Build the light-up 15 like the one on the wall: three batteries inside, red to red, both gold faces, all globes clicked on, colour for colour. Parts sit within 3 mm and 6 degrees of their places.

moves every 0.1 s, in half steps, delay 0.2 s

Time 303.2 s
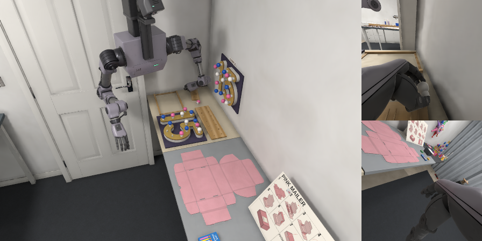C539 R406782539490599494555500416096t515488623i526605624m505606625r484606622l460602603e363747634 L515810742476574563594501535031t515477624i523430625m505431625r489460560l473463555e526702731

L456490403524466497500
L459492407526468496500
L464492416527470492500i499511497r500499499l500499498
L471492423529472490500
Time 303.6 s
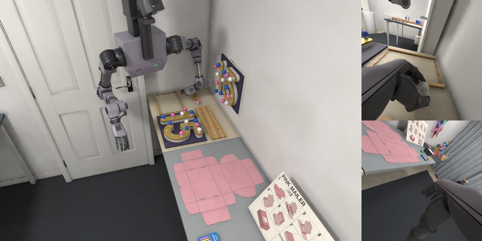C539 R406782539490599494555500416096t515488623i526605624m505606625r484606622l460602603e363747634 L506808725464566566584492553031t515477624i523430625m505431625r488459557l473462553e526702730

L475492435531476488500
L480494446532482483500
L486496458531484479500r500499499l500499499
L493498465531486477500
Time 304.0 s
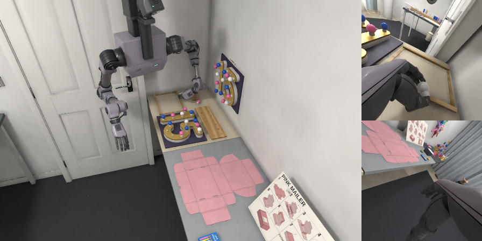C539 R406782539490599494555500416096t515488623i526605624m505606625r484606622l460602603e363747634 L499805709457553573571470564031t515477624i523430625m505431625r488458557l472461551e520708730

L498498472529488474500
L500498474526488472500
L503498477524488470500
L507498479524490468500
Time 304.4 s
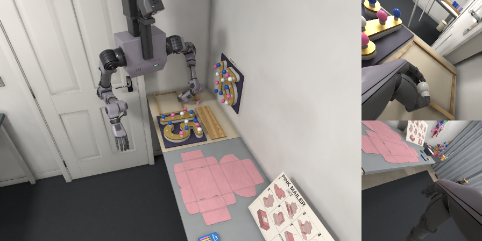C539 R406782539490599494555500416096t515488623i526605624m505606625r484606622l460602603e363747634 L498805703459546579557445561031t515477624i523430625m505431625r488457556l472460550e514712731

L509498477524490466500
L511496476522488467500
L513492476518486467500
L513490476516486467500
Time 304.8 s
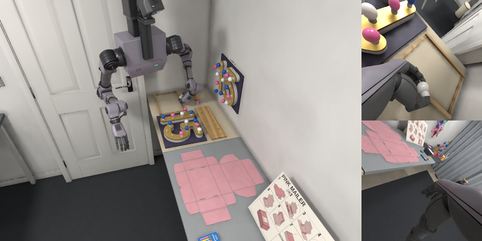C539 R405782539490599494555500416096t515488623i526605624m505606625r484606622l460602603e363747634 L500804698462542583537425555031t515477624i523430625m505431625r488457556l472460550e506717730

L512488474515484466500
L512488472515482466500
L514484472513480466500
L514484472512480468500
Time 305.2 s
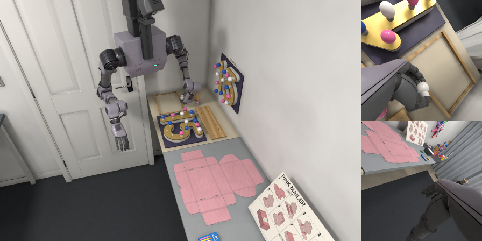C539 R406782539490599494555500416096t515488623i526605624m505606625r484606622l460602603e363747634 L503802693462542583510413549031t515477624i523430625m505431625r488457556l472460550e498720729

L512482474512480468500
L511482474512478470500
L511482474510476470500
L512482474508474469500
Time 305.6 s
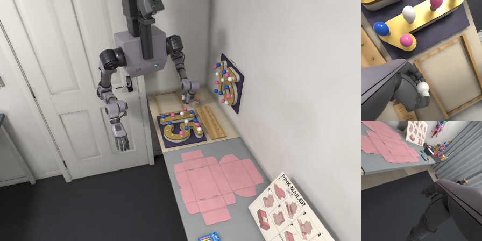C539 R406782539490599494555500416096t515488623i526605624m505606625r484606622l460602603e363747634 L505799688460544580486411543031t515477624i523430625m505431625r488457556l472460550e492723727

L509482475508474471500
L507482475506472473500
L507484475506470473500
L507484477504470473500
